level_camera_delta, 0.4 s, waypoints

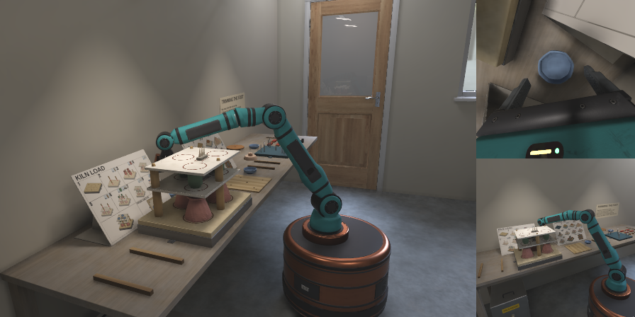R -367 579 1608, 1 100 0, -94 1 -35, 106. Base. Camera 648, -1 27 96, 100 3 0

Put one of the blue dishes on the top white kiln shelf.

R500551498500500500500 B500500500
